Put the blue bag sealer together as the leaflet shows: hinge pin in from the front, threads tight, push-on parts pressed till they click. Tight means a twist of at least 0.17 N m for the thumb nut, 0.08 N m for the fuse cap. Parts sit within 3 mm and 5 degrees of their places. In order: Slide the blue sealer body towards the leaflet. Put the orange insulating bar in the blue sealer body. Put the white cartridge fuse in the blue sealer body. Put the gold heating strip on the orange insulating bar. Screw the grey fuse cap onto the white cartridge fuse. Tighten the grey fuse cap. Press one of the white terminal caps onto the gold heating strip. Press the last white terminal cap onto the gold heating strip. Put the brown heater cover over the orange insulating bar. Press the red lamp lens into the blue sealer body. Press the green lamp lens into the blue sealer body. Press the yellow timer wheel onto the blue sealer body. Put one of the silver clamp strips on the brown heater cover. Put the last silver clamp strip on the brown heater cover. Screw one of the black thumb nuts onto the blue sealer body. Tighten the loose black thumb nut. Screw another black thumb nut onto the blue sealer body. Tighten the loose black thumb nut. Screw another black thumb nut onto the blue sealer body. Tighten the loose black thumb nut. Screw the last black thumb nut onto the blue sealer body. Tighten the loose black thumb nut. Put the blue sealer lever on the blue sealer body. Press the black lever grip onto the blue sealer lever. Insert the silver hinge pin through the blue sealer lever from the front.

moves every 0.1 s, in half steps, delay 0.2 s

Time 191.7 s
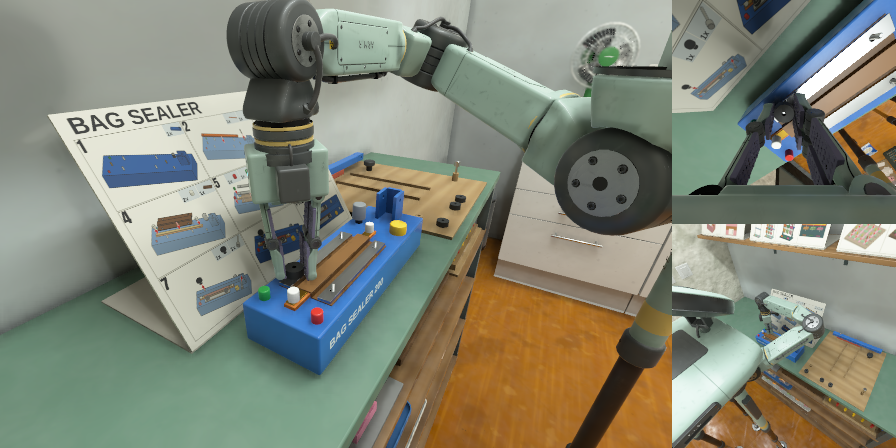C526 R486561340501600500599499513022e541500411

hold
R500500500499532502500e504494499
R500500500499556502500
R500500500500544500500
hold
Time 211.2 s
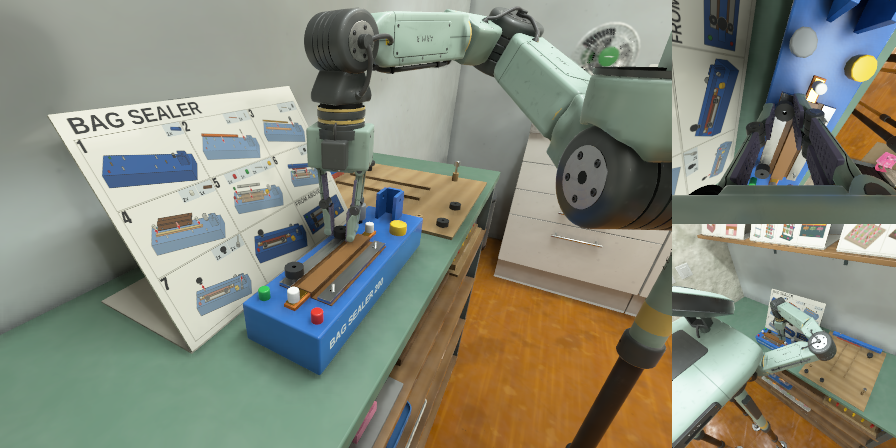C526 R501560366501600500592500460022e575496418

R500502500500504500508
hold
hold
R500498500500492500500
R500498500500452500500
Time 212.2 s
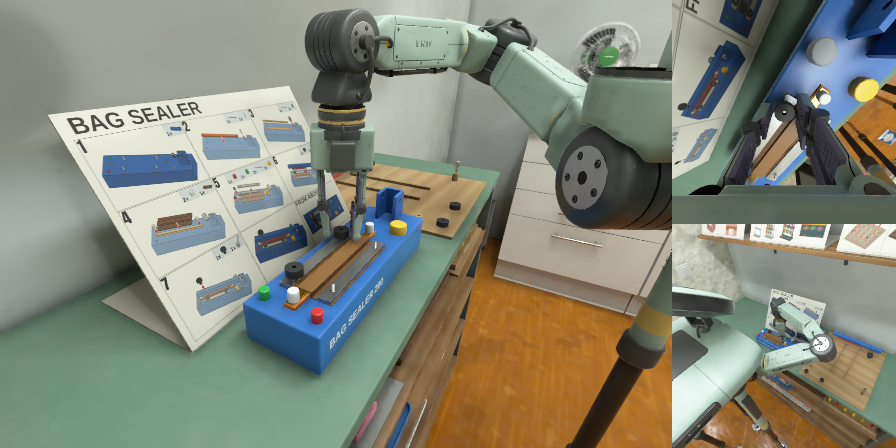C526 R501560366500600500597500523030e573504421

R500502500500382500500
R500502500500380500500e495516503
R500500500502378501500
R502498501502382501500e504500501
R501500498500382500500e499508502
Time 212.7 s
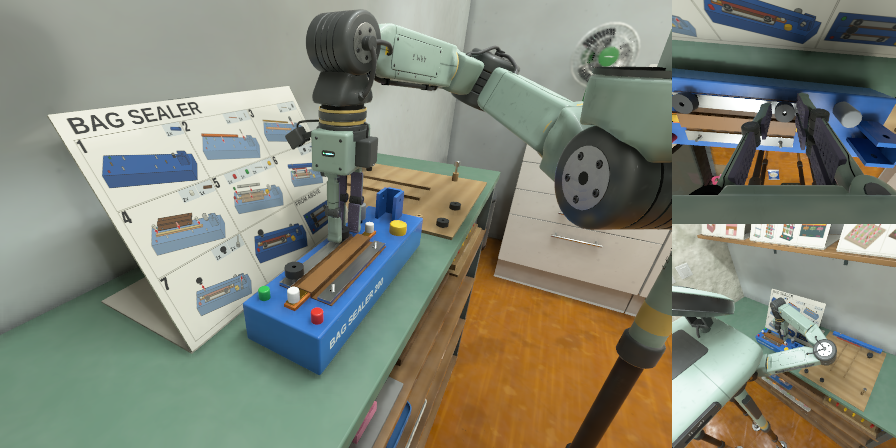C526 R501560366499600501523499597030e570513423

R500500500500382500500e504494499
R500500500500380500500e500504500
R502500501500382500500e504496499
R500500500500382500500e501508502
R499500502500382500500e502496499
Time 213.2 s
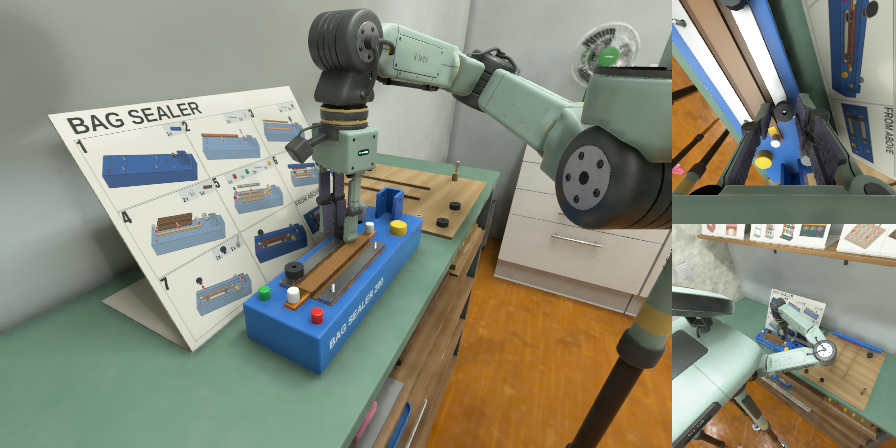C526 R502560365499600500425499566030e571514423

R500500500500380500500e498504499
R502500501502380501500e502494499
R500500500500378500500e498506501
R499500502500380500500e501494498
R499500502500382500500e496502499
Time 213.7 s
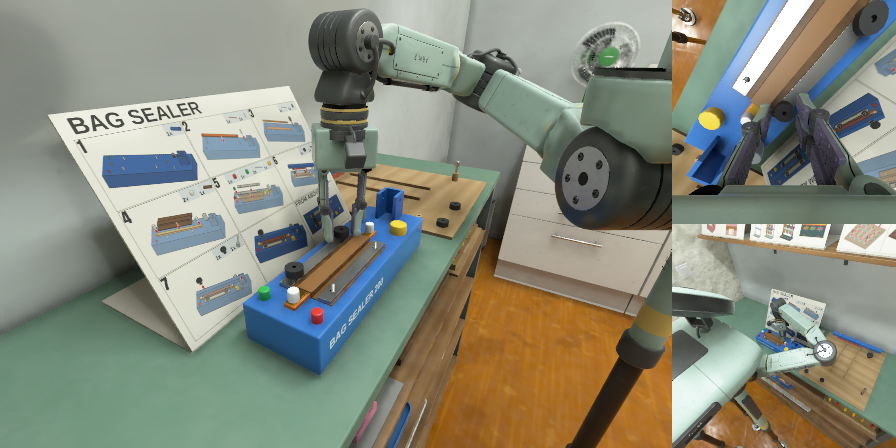C526 R502560366499600499407499463030e571514423

R500500500502382501500e500494500
R498500499500380500500e494504500
R500500500500388500486e501492498
R500500500500428500500e505486497
hold
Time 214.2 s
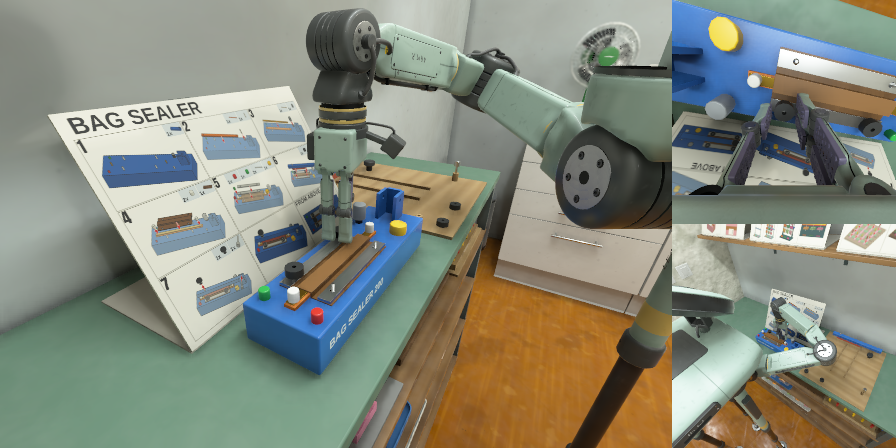C526 R501560366500600499487499401030e570514423

R500500500500496500500
hold
hold
R500500500500508500493
R500500500500548500500
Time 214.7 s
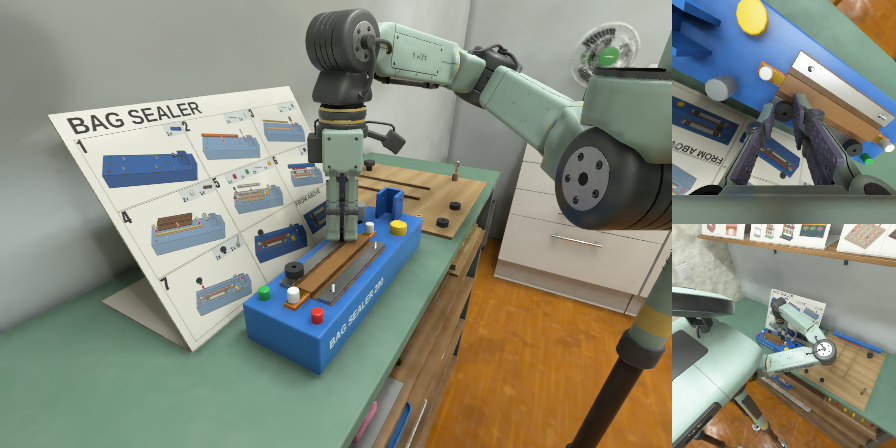C526 R502560366500600499499499400022e571512423

R500500500500592500500
R500500500500616500500
R500500500500622500500e519440483
R500500500500622500500e513464489
R500500500500620500500e506482493
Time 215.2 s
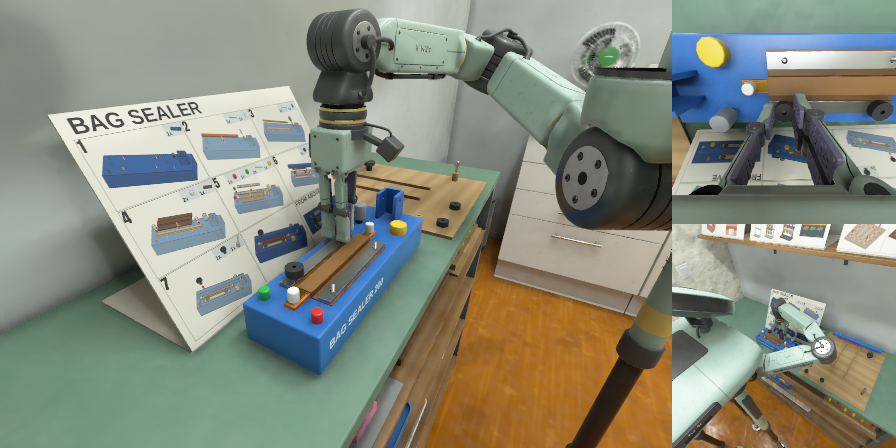C526 R502560366500600499430499429022e574503420

R500500500500618500500e499504502
R500500500500620500500e500500500
R500500500500622500500e500500500
R500500500500620500500e498502501
R500500500500622500500e500498500
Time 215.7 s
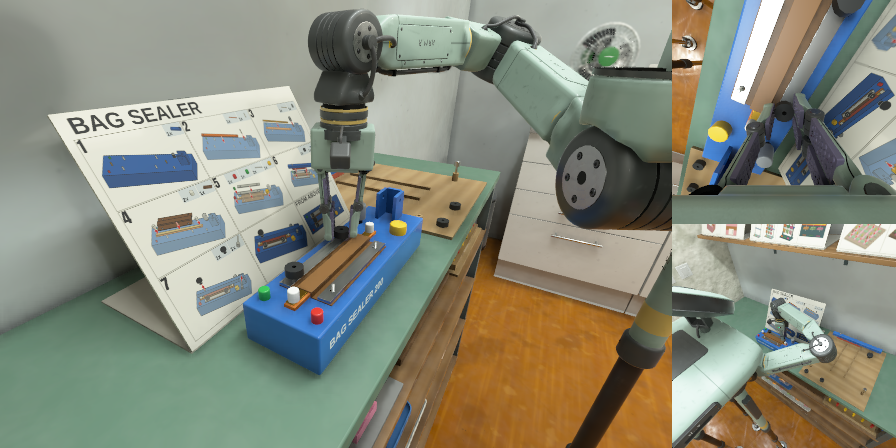C526 R502560366499600500404499529022e575501419

R500500500500622500500e498502501
R500500500500620500500e500498500
R500502500500620500500e498502501
R500502500500618500500e498502501
R500502500500622500500e498500499
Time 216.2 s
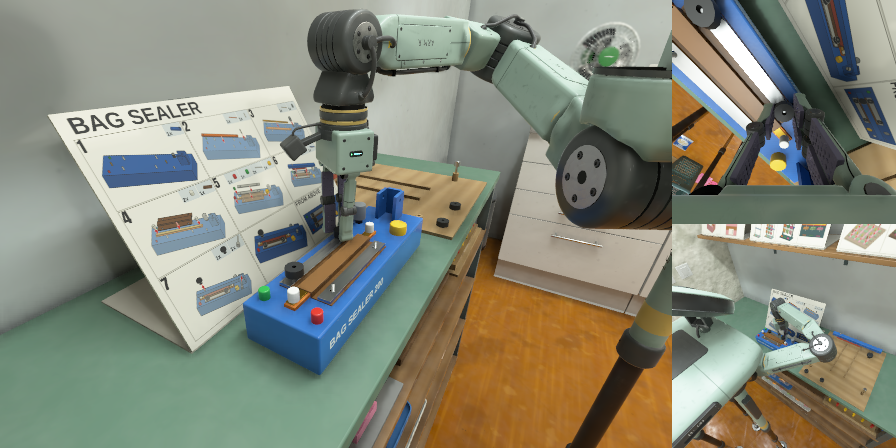C526 R501560366499600501482499598022e574501420

R500502500500622500500e501496498
R500502500500620500500e501494498
R500502500500620500500e498504501
R500502500500620500500e500498500
R500502500500622500500e498504501
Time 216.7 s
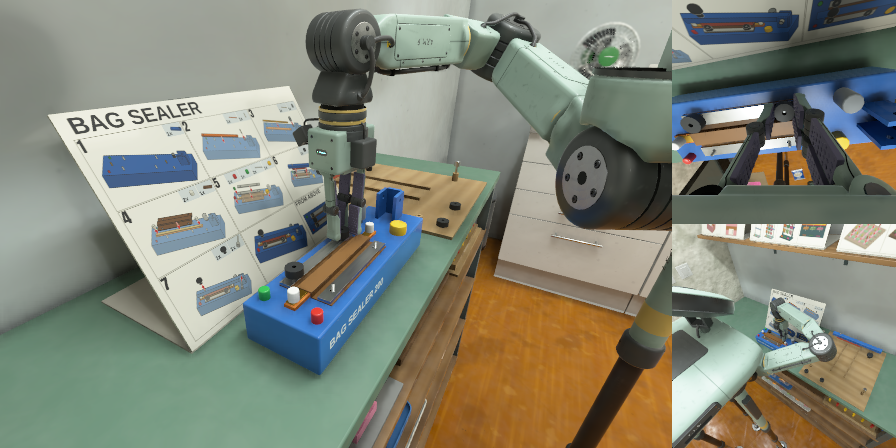C526 R501560366500600501579499562022e574500419

R500502500500620500500e503490497
R500502500500620500500e509472490
R500502500500612500500e504486495
R500502500500572500500
R500502500500528500510
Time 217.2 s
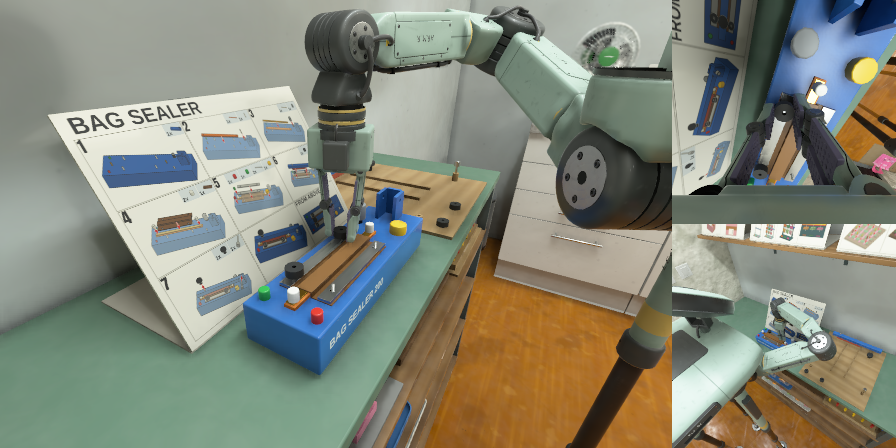C526 R501560366501600500591499460022e574497418

R500502500500504500508e499506502
hold
hold
R498500499500492500500
R498500499500452500500
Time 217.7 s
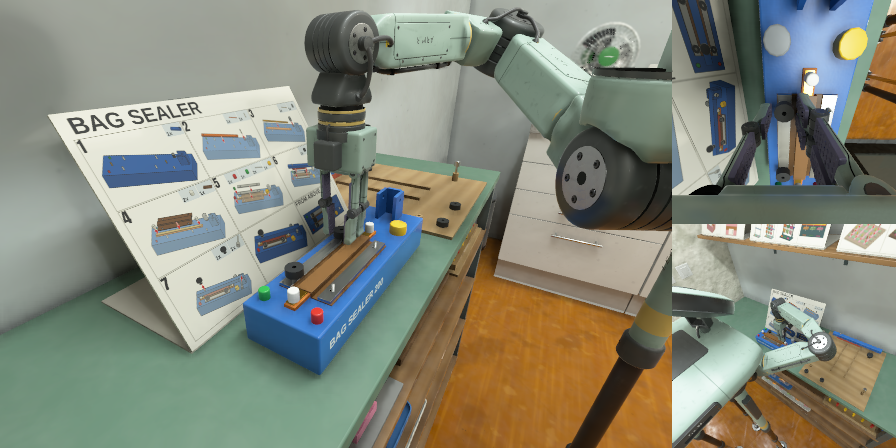C526 R501561366501600500586499449030e574498419

R500500500500408500500
R500500500500386500500
R501500498500384500500e483556516
R501500498500382500500
R500500500500382500500
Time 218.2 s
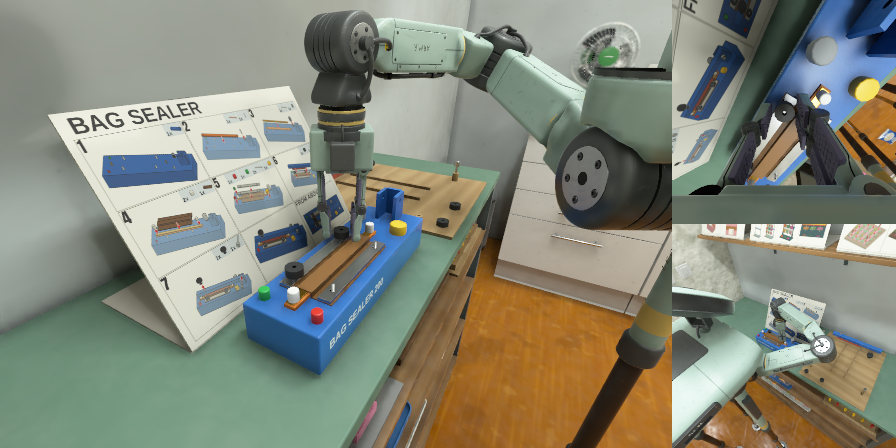C526 R501560366500600500598500522030e571508422

R500500500500384500500e497512503
R500500500500384500500
R502500501502384501500e504494499
R500502500500382500500
R502500501500382500500e504496499
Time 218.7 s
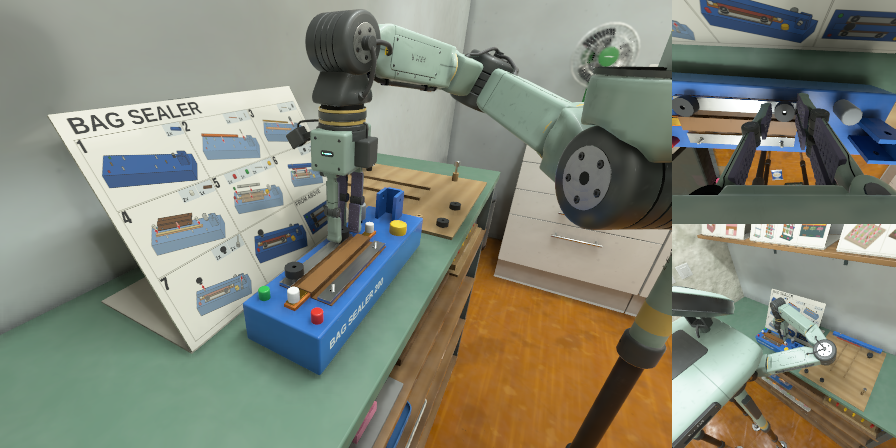C526 R501560366500600501528500596030e570514423

R500500500500380500500e500502500
R502500501500384500500e504494499
R500500500500384500500e502502501
R500500500500384500500e504494499
R500500500500384500500e500502500
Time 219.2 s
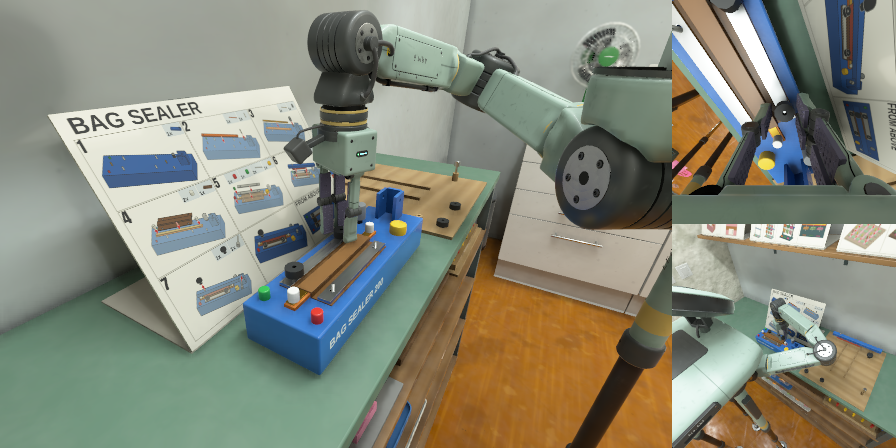C526 R502560366499600500429499570030e570514423

R502500501500384500500e500504500
R500500500500384500500e499506502
R499500502500382500500e500502500
R499500502500390500500e499496498
R500500500500428500500
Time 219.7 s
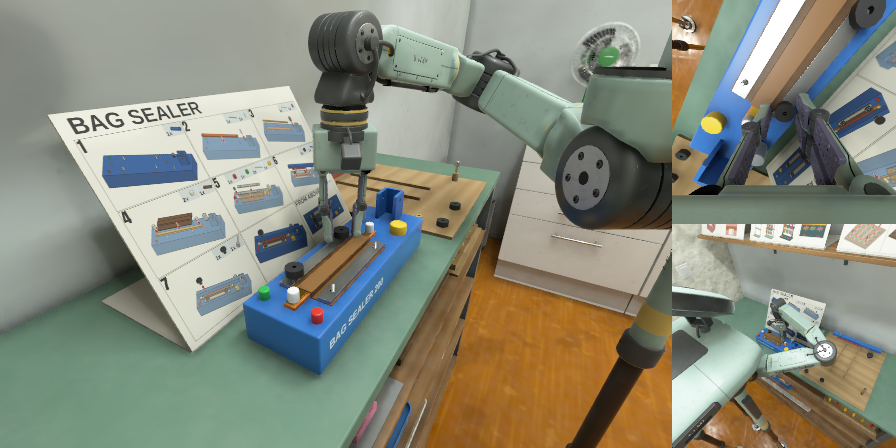C526 R502560366499600499404499472030e570514423

hold
R500500500500496500500
hold
hold
R500500500500454500500e500500500
R500500500500414500486e501494498
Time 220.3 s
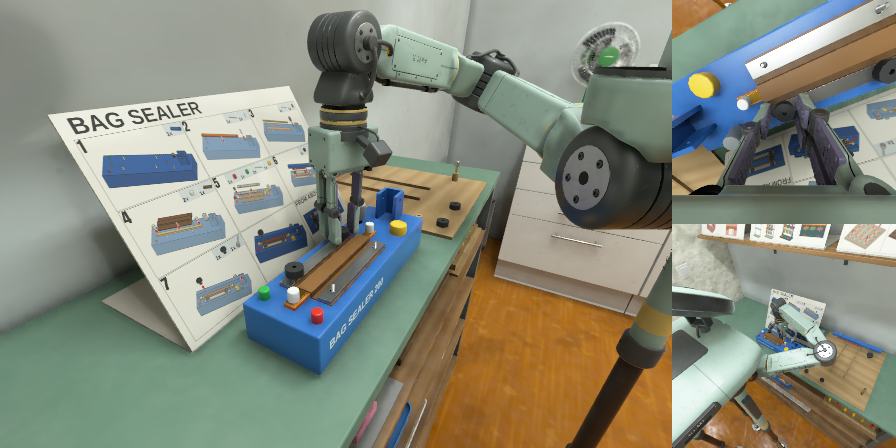C526 R502560366500600499418499443030e570514423

R500500500500430500500
hold
hold
hold
hold
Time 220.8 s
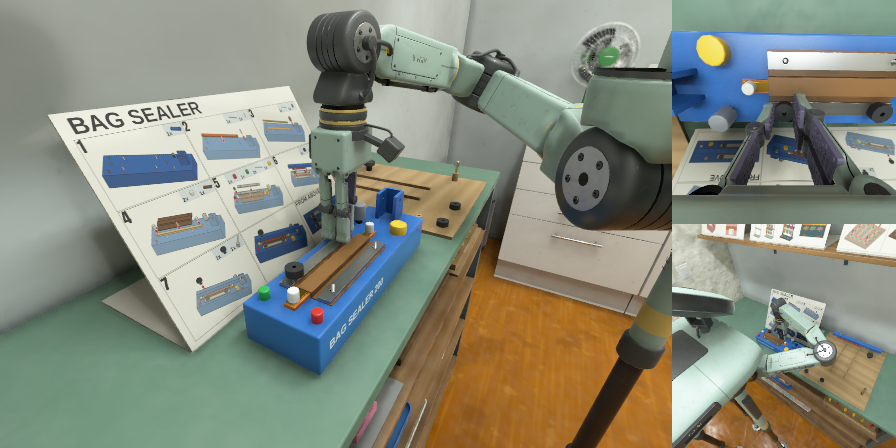C526 R502560366500600499449499414023e570514423

R500500500500508500493
R500500500500548500500
R500500500500590500504
R500500500500612500500
R500500500500616500500e519442484
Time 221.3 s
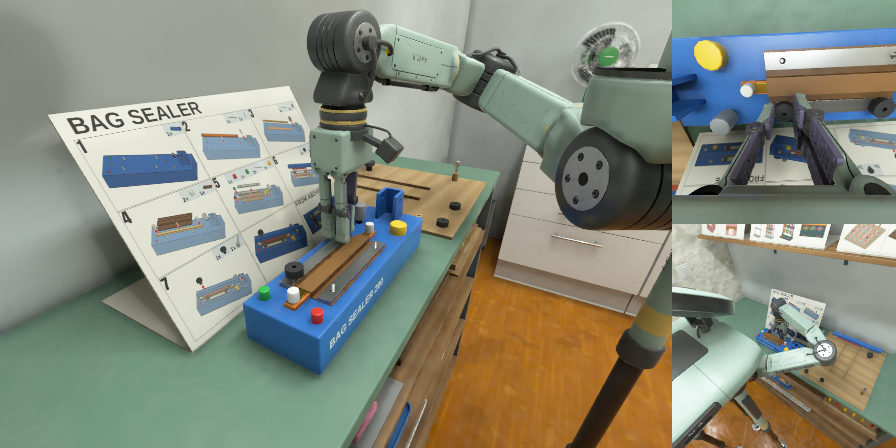C526 R502560366500600499430499428022e572510422

R500500500500616500500
R500500500500620500500e508472492
R500500500500618500500e501488496
R500500500500618500500e499502502
R500500500500618500500e498502501
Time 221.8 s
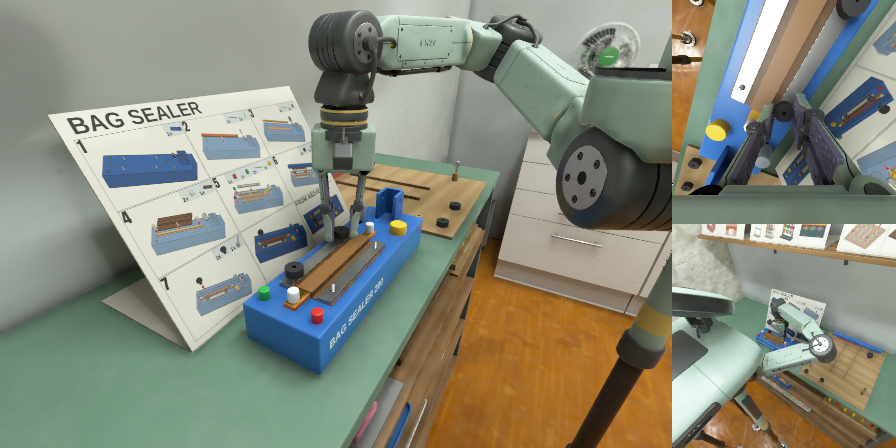C526 R502560366499600500403499526022e575500420

R500500500500618500500e498500499
R500502500500618500500e498504501
R500502500500618500500e498498499
R500502500500616500500e497506503
R500502500498618499500e501494498
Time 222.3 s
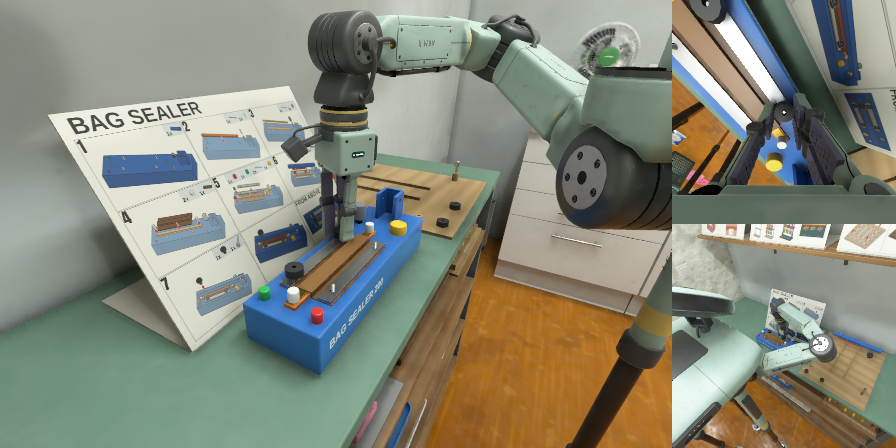C526 R501560366499600501476499597022e574501420

R500502500498618499500e500500500
R500502500500620500500e500498500
R501502498500618500500e498504501
R501502498500620500500e497508503
R501502498500622500500e498500499
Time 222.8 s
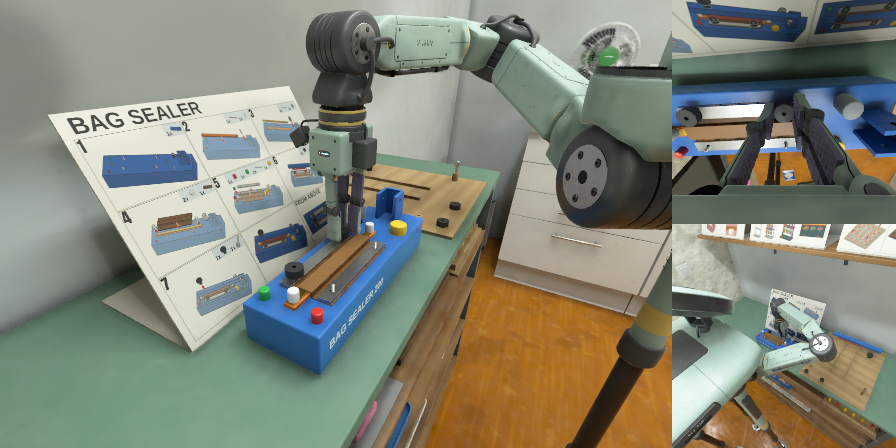C526 R501560366500600501573500569022e574500419

R500502500500622500500e500500500
R500502500498620499500e504494499
R500502500500610500500
R500500500500572500500e508476492
R500500500500530500510
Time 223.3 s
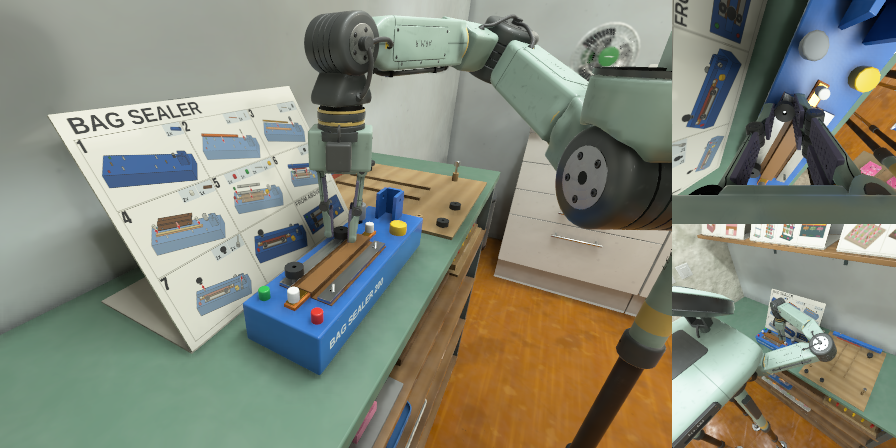C526 R501561366501600500595499469023e574498419

R500500500500506500508
hold
hold
R500502500500492500500
R500502500500452500500
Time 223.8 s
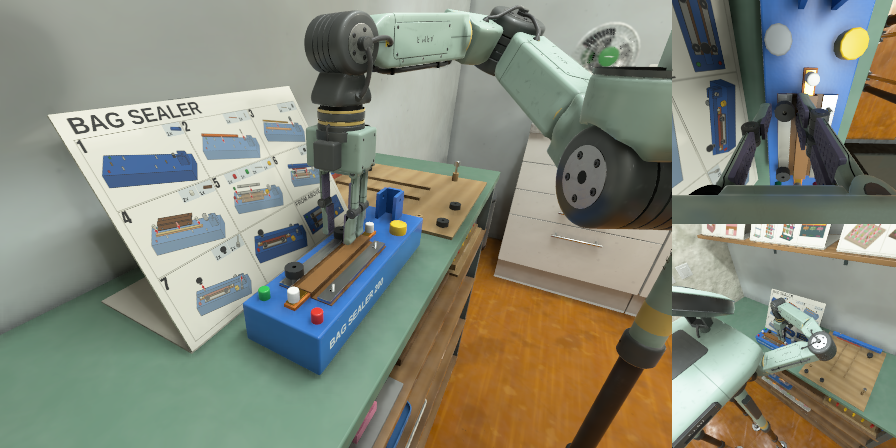C526 R501561366501600500586499449030e574497418

R500502500500410500500
R500502500500386500500e485552517
R500502500502382501500
R500502500502382501500e484554514
R500502500500382500500
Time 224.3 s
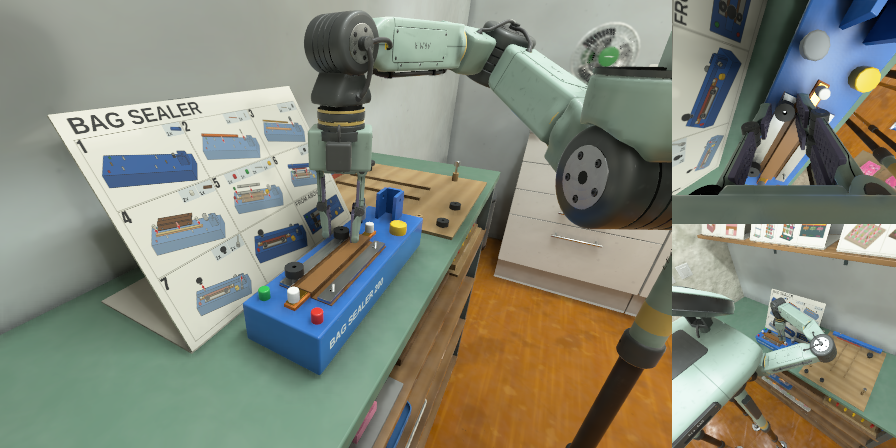C526 R501561365501600500599499512030e572507421

R500502500500380500500e494528507
R499502502500382500500e498510501
R502502501500384500500e500504500
R500500500500384500500e505504504
R500500500499384502500e502500499
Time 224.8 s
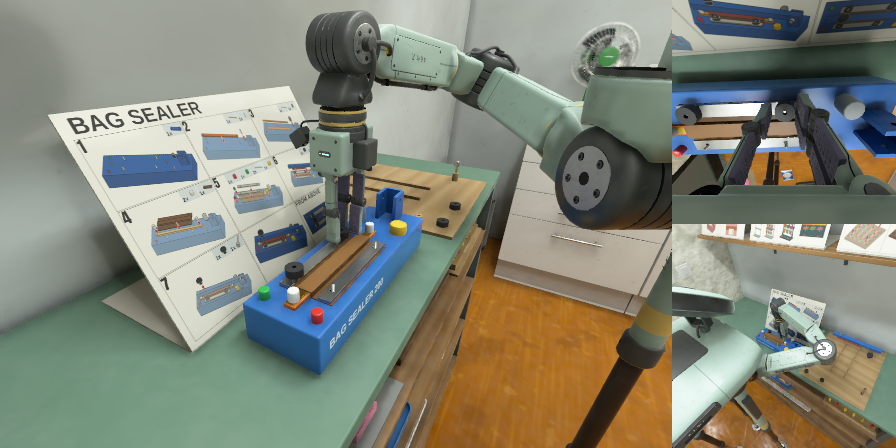C526 R502561365500600500537499593030e570514423

R502502501500384500500e504502501
R502502501500384500500e499512502
R501502502500380500500e504502501
R501502502500380500500e502504501
R501502502500382500500e504494499
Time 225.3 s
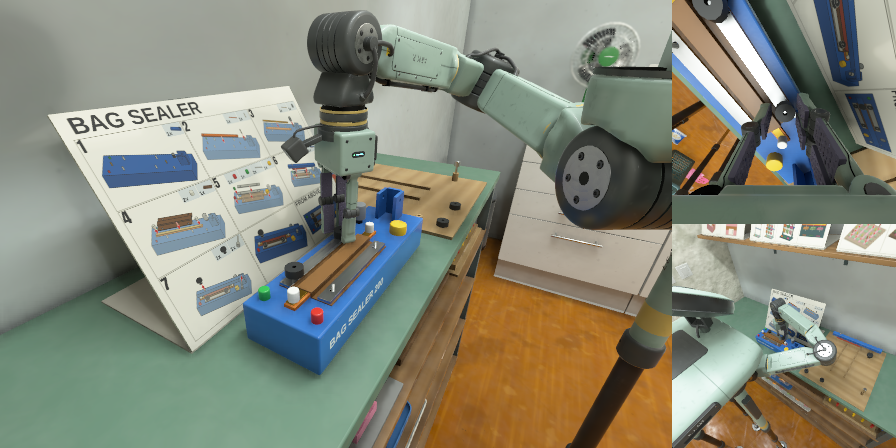C526 R502561365499600500437500578031e570515423

R500502500500384500500e498502499
R499502502500380500500e504492499
R499502502499384502500e502506501
R499502502499382502500e504498499
R498502501500380500500
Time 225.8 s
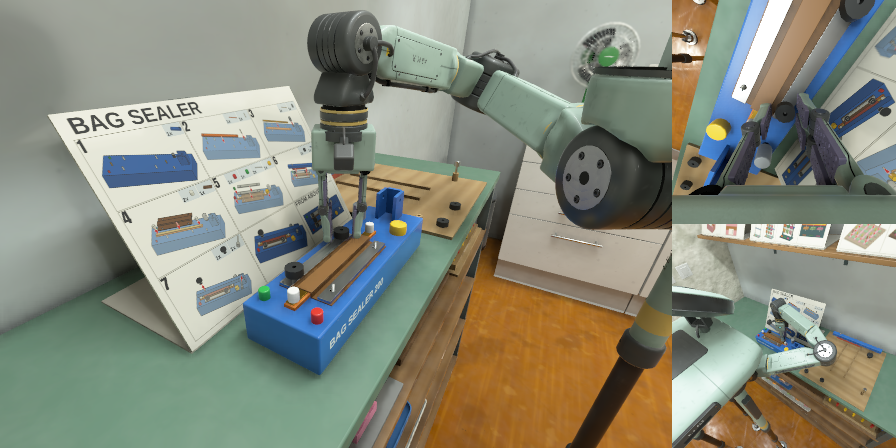C526 R502561366500600499402500482030e571514423

R499502502502390501469e497494497
R498502499500432500500e505480497
R502500501500474500500
hold
hold
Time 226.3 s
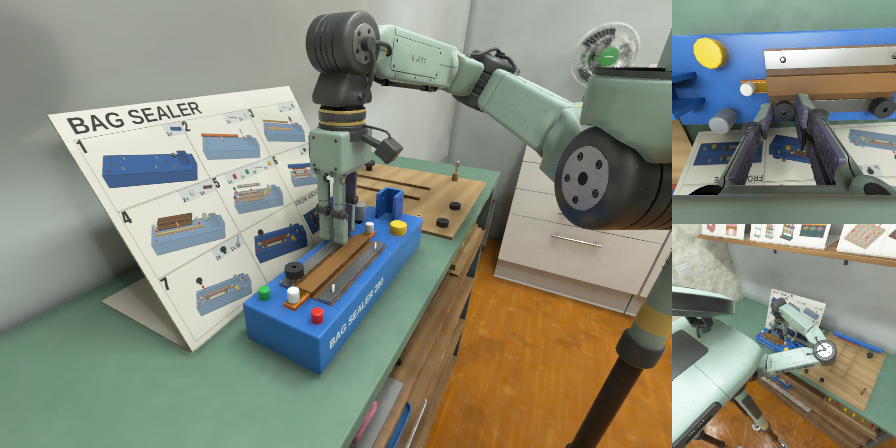C526 R502561366500600499448500414023e571513423

hold
hold
hold
R500500500500508500500
R500500500500548500500
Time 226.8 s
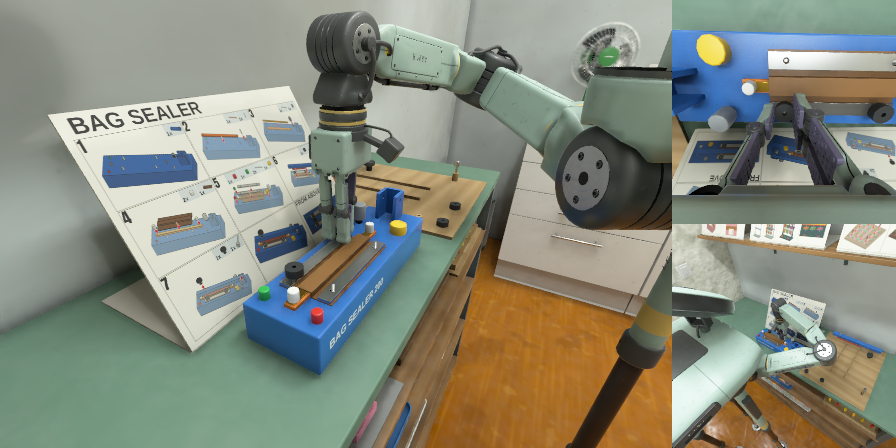C526 R502561366500600499449499414022e571513423

R500500500500594500500
R500500500500616500500
R500500500500624500500
R501500498500622500500e512458487
R501500498500622500500e507476491
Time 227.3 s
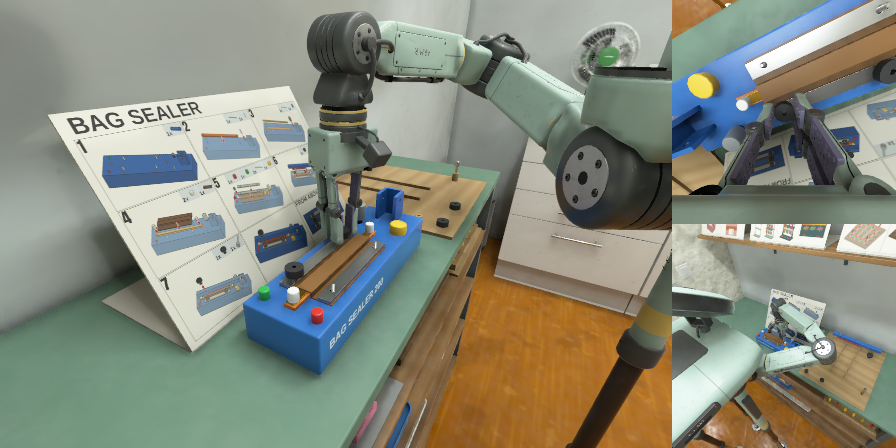C526 R502561366500600499407499462022e574504421

R501500498500620500500e500498500
R501500498500622500500e500498500
R500500500500622500500e498504501
R500500500500620500500e498500499
R498502499500622500500e496500499
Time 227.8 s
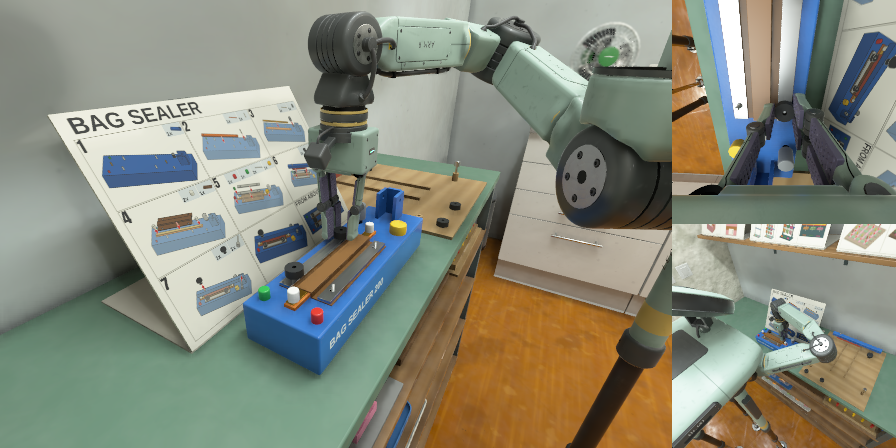C526 R502561366500600500423500564022e574501420

R500502500502622501500e499490496
R500502500502622501500e499494498
R502502499500620500500e498504501
R500502500500624500500e498498499
R500502500501620498500e495506503
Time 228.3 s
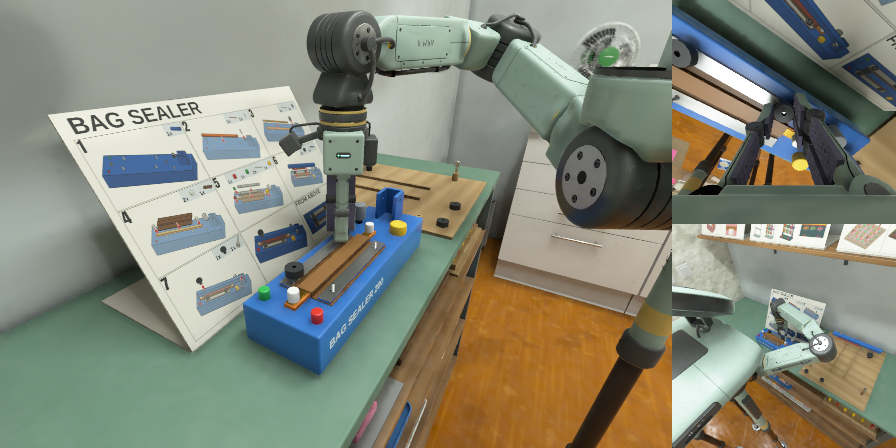C526 R502561365499600500521500598023e574501420

R500502500500622500500e498500499
R501502498500622500500e498504501
R501502498500624500500e501490496
R501502498500612500500e500500500
R501502498500576500500
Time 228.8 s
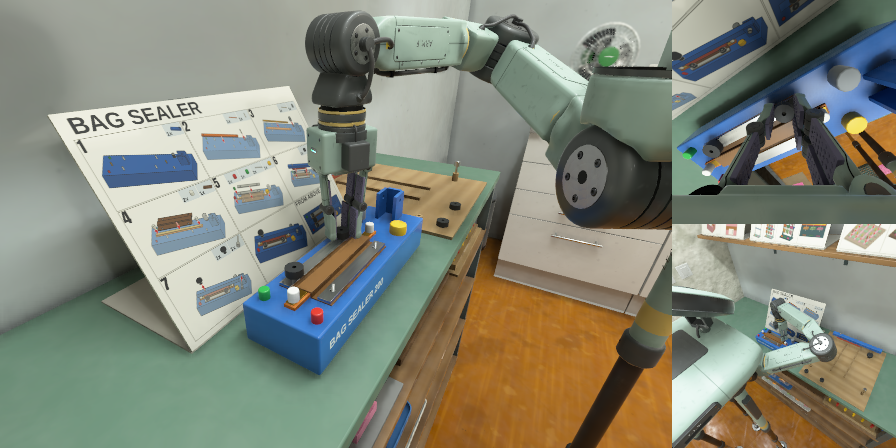C526 R501561366500600501596499528022e573500419

Re499508504
hold
hold
hold
R499502498499532502500
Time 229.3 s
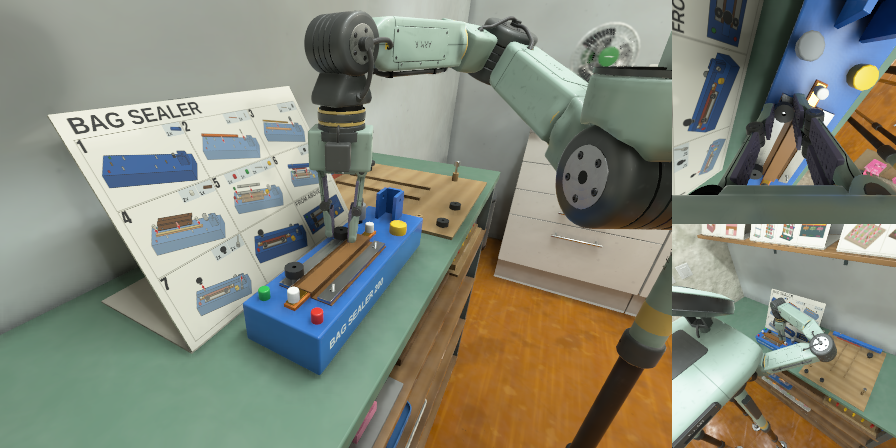C526 R501561366501600501599499485022e573501420

R499502498499556502500
R499502498499546502500
R498502499500520500500
hold
R500502500
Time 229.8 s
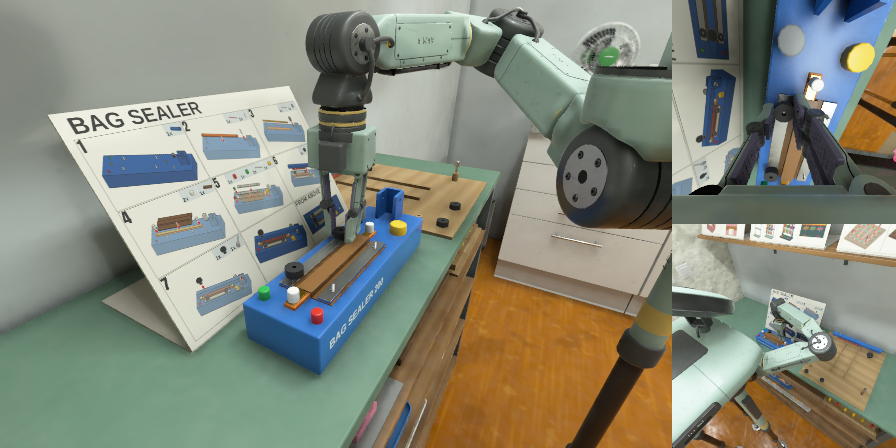C526 R501561366500600500592500460022e574498418

R500502500500500500510
R500502500500500500509
hold
hold
R502502501500494500500
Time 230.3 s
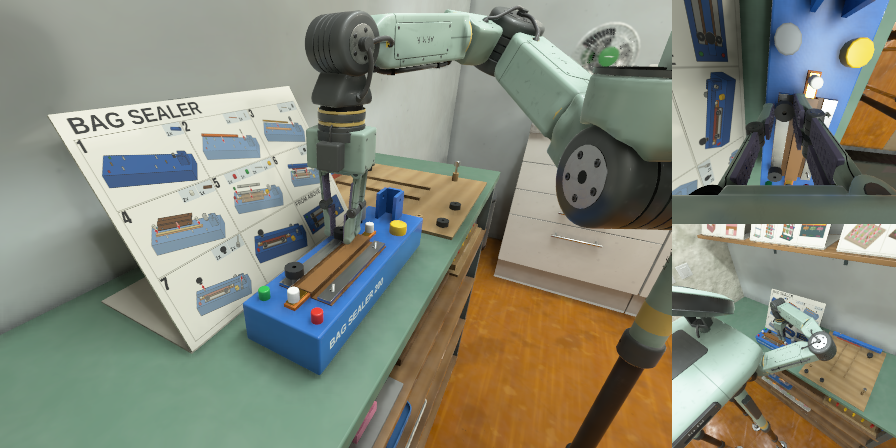C526 R501561366500600500591500459028e574498418

R502502501500460500500
R500502500500424500500
R500502500500408500500e486548515
R500502500500404500500
R502504501502402501500
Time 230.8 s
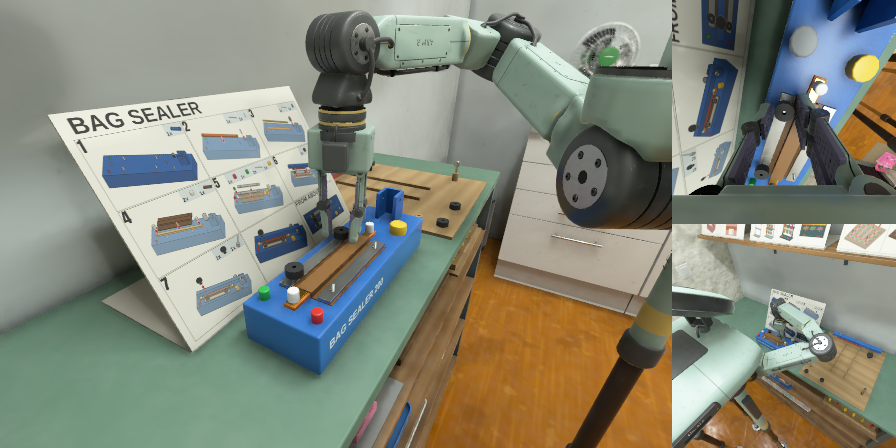C526 R501561366500600500600500492031e573503420

R500502500502410501469
R500502500502440501500
hold
R499502502
R498502501500500500500
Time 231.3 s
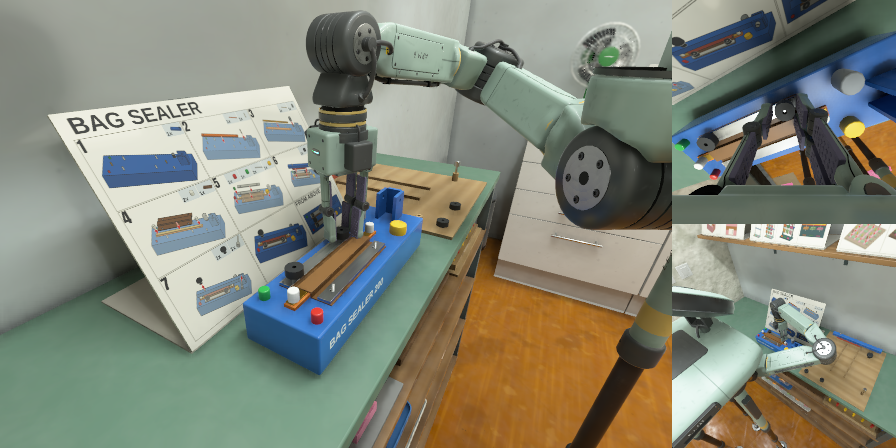C526 R502561365500600500581500558024e571511422

hold
hold
hold
R498502501500508500500
R498502501500544500500
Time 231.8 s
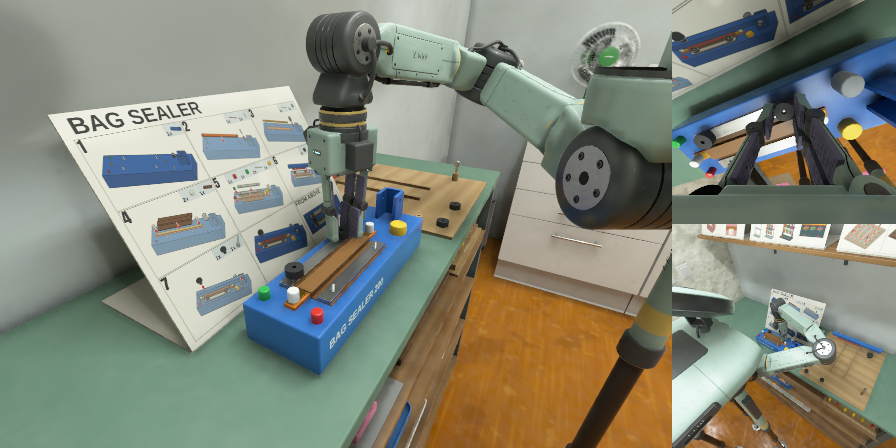C526 R502561365500600500581500558023e571511422

R498502501502586501500e510470494
R500502500502606501500
R500502500500608500500
R499502502500570500500
R500502500500532500500
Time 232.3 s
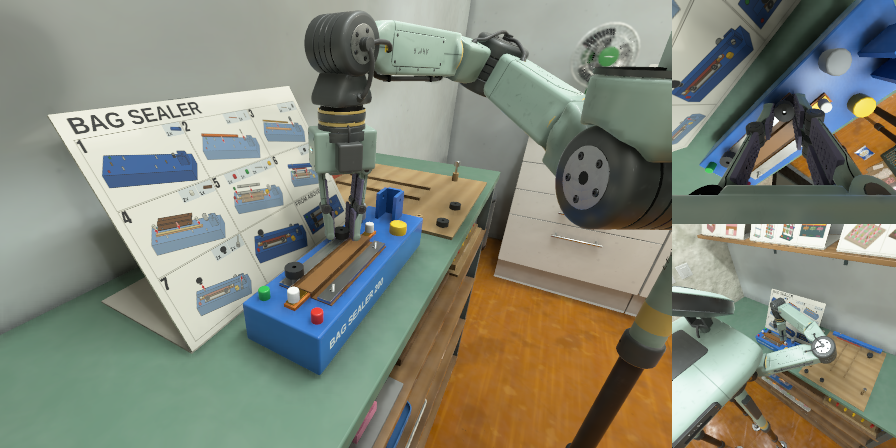C526 R501561366501600500600499505023e573503420

hold
hold
R500502500500530500500
R500502500500554500500
R501502498500544500500
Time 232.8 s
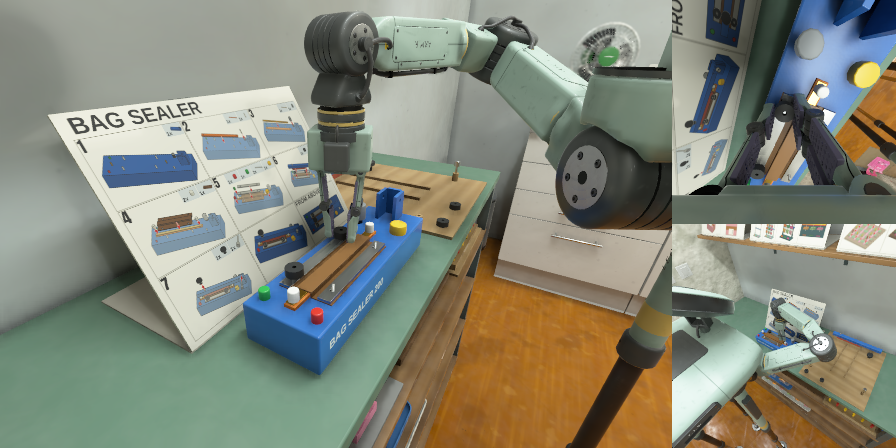C526 R501561366501600500598499481022e574500419

hold
R499502498500506500500
hold
hold
R498502499499502502510
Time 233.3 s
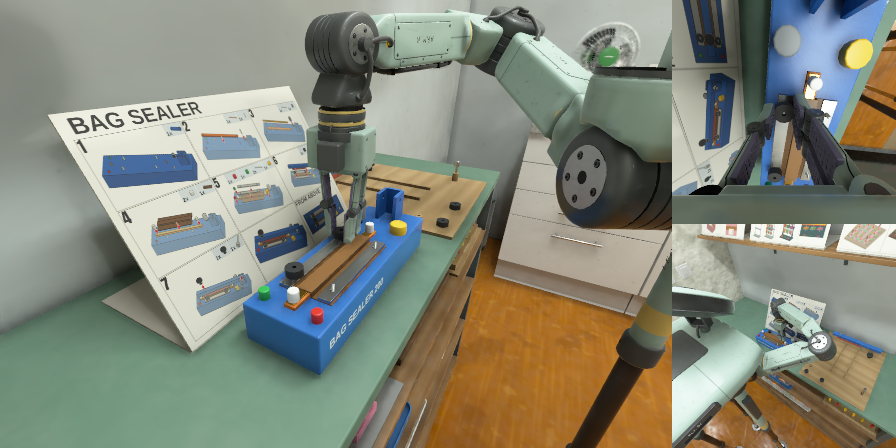C526 R502561366501600500591499459022e574497418

R498502499499502502509
hold
hold
R502500499
R502488499
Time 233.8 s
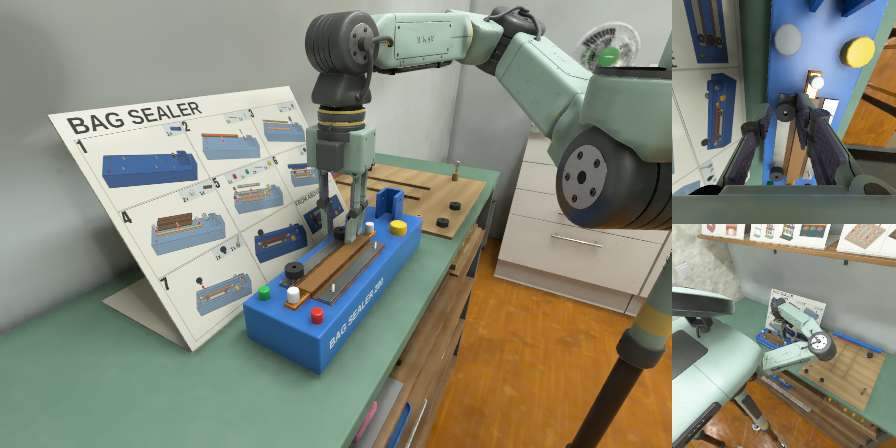C526 R501561366500600500591500458031e575497418

R502472501500498500500
R508448508500484500500e513496499
R517436519500468500503e524506503
R530448533500448500500e537526510
R542470545501430498500e543546516
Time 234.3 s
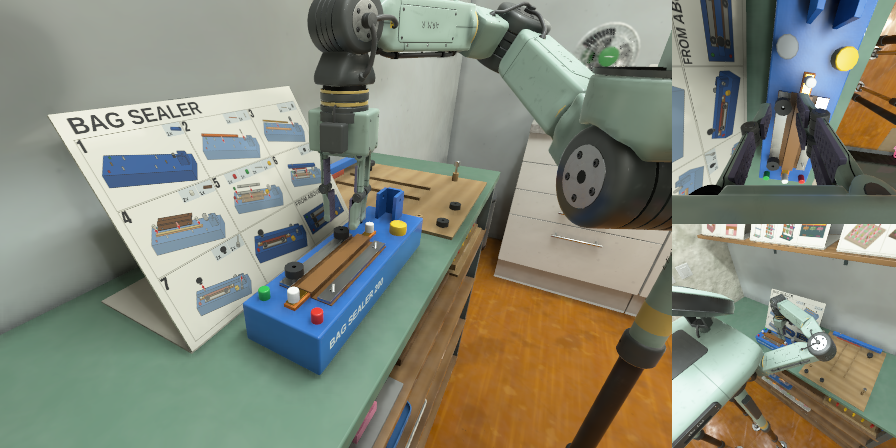C526 R503551368500600500595500468032e578497418

R544490550501422498500e552548514
R544500550501420498500e561532505
R546502550502420501500e573510491
R546500550502422501500e577498484
R545500548501422498500e572492481
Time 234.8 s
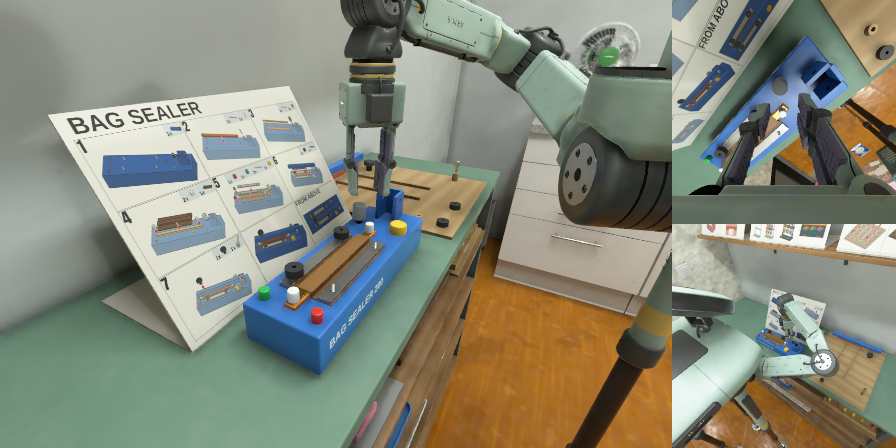C526 R514547380500600500594500535034e593506420

R545500548501420498500e570500480
R545500548500422500500e569502478
R546500550500420500500e570500474
R545500548500422500500e564494470
R545502548502420499500e560500471
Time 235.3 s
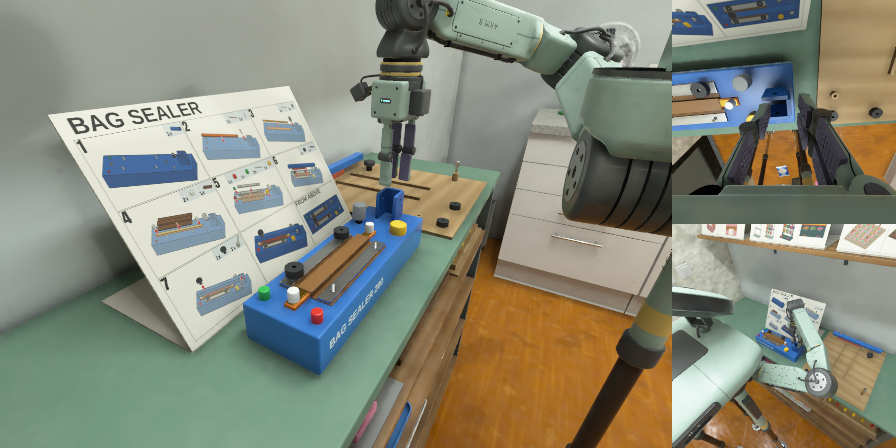C526 R526547393499600500548500588034e612506414

R547502548502420499500e556500470
R547504546500422500500e555496466
R548504543500422500500e550504468
R551506541500422500500e549504466
R553508540501420498500e549506466
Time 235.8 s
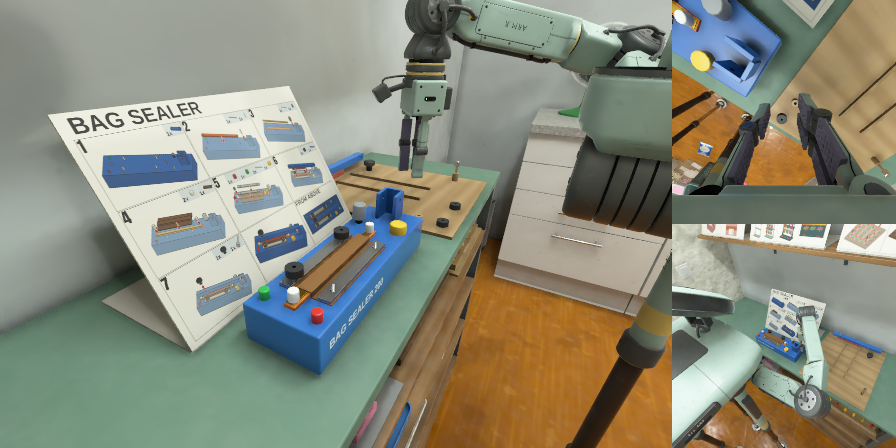C526 R539548405499600500478500598034e628506406

R552510537502422499500e545508467
R552512535502422501500e544504462
R554512536500422500500e541506464
R559512535501420498500e540502461
R557516534501420498500e535500462
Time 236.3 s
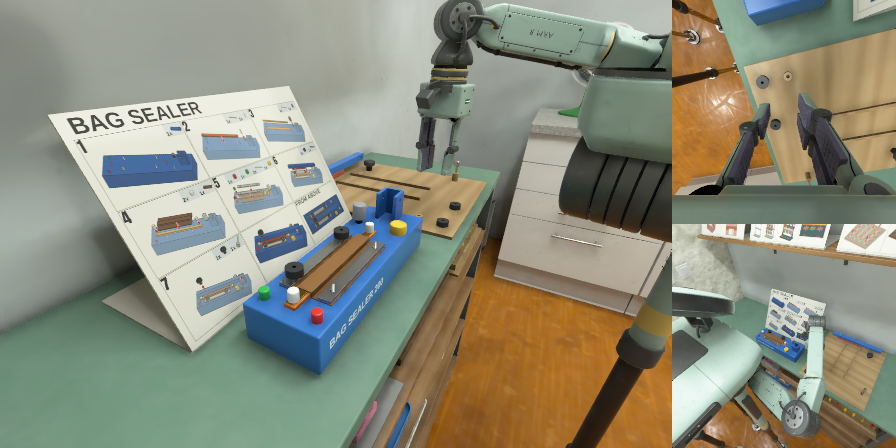C526 R553551416499600500420499560034e640508397

R553522533502422499500e532508465
R551532533500424500500e531516469
R539550523500442500500e524510473
R525560515501464498500e516516486
R511554505502484499500e510522494
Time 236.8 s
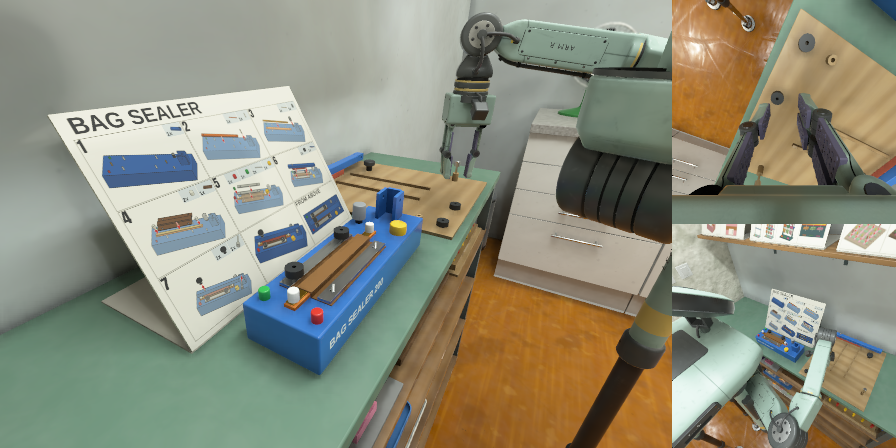C526 R566558424499600499400499498034e648511388

R501538502
R500520500
hold
hold
hold
